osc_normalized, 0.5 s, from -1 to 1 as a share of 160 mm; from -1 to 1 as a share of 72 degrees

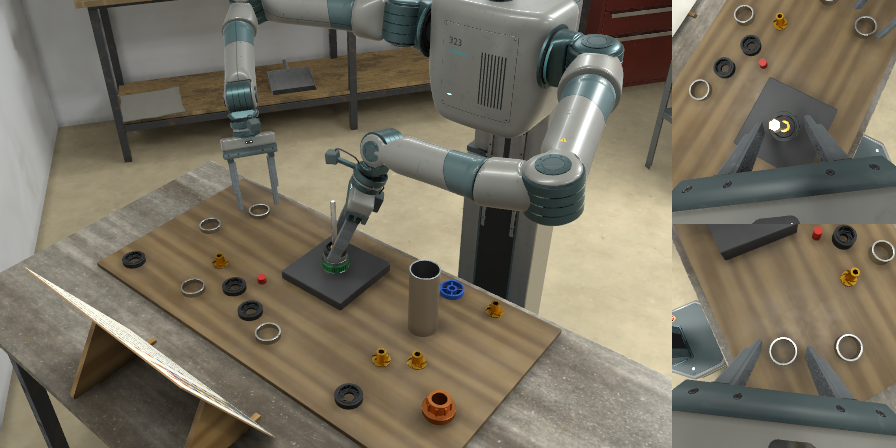R 503 -366 945, 22 32 -92, 82 -57 0, 77. L 565 -60 993, 22 -32 -92, -82 -57 0, 71. Base. Camera 1461 748 1913, -60 -54 -58, -65 76 -4

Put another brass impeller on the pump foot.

[0.000, 0.000, 0.000, 0.000, 0.000, 0.000, -0.20, -0.193, 0.319, 0.193, 0.002, 0.000, -0.006, -0.06, 0.000, 0.000, 0.000]
